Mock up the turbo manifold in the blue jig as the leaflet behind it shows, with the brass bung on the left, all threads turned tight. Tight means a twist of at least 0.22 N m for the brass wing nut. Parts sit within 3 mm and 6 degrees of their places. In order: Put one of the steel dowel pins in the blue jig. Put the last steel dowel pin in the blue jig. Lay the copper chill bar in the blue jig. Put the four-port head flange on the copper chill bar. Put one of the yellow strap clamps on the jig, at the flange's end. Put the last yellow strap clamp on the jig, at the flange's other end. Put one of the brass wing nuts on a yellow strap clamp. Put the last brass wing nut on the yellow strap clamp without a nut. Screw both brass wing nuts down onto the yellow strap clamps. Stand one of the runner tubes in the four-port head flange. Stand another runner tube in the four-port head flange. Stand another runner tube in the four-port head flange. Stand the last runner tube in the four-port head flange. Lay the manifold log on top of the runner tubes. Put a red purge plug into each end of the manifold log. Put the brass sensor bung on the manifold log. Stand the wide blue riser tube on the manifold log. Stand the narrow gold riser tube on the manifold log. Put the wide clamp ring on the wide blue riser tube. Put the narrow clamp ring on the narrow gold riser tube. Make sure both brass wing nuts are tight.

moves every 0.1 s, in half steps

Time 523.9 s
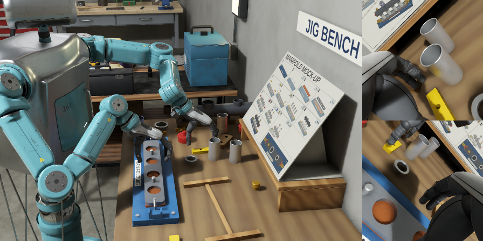C525 R477657519504600495599496514070t515504624i521589625m504589625e416645465 L517665560500600500401500483075t515498624i521408625m504408625e478603627

R518460424502502501500t500510500i500492500m500492500
R521482405t500513500i500487500m500488500
R524494396501500503500t500513500i500488500m500488500
R525500394501500503500t500500501i500499500m500499500
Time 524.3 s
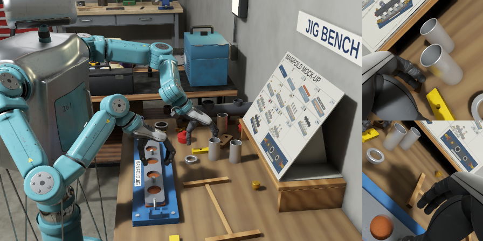C525 R481651501503600496599497513046t515517624i521577625m504577625e412640453 L517665560500600500401500484075t515498624i521408625m504408625e478603627

R527500395502502501500t501512498i500492499m500496499
R526500396502502501500t500499500i500498500m500497500
R526500396t500503500i500495500m500495500
R524500396502500501500t500503500i500498500m500499500
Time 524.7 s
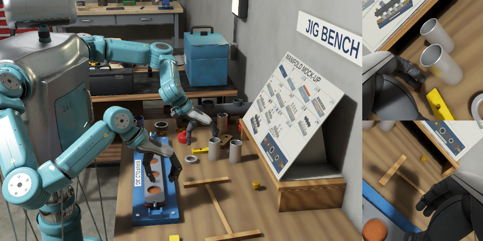C525 R486651479502600497599498512038t515520624i521573625m504574625e405635444 L517665560500600500401500484075t515498624i521408625m504408625e478603627

R525500394t502524494i499485497m500494498
R527500395502502501500t500501500i500499500m500498500
R526500396502502501500t500507499i500496499m500496500
R525504398502502501500t499489502i501507501m500501501
